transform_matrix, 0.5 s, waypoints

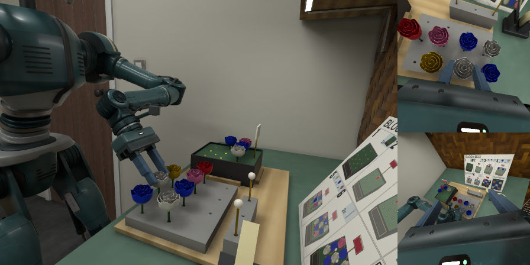R 397 -232 492, 69 52 -50, 54 -83 -12, 110. L 450 -41 98, 64 -6 -77, -9 -100 1, 42. Base. Camera 689 -475 322, -30 93 -23, 95 32 4
right matrix: 0.479 0.539 0.693 0.397 0.182 -0.833 0.522 -0.232 0.859 -0.124 -0.497 0.492; gripper: 0.110
left matrix: 0.765 -0.088 0.638 0.450 -0.063 -0.996 -0.062 -0.041 0.641 0.007 -0.767 0.098; gripper: 0.042
base: 0.000 0.000 0.000

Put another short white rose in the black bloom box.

left matrix: 0.766 -0.040 0.642 0.460 -0.025 -0.999 -0.033 -0.017 0.643 0.009 -0.766 0.185; gripper: 0.038
